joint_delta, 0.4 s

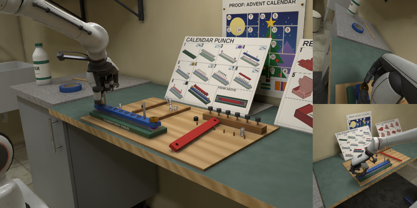R joints -17 -2 117 25 44 -70, 530 243 916, 2 2 -100, 62 78 3, 9, tips 24 44 155, 25 86 157, 9 62 100, -14 58 88, -31 58 80. Torso joints 363. Base. Camera -57 -750 1229, 63 72 -28, 74 -67 -5

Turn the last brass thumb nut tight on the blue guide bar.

R501500501503499498506t492497499i507503500m500500499r500500500l500500500 B500500500
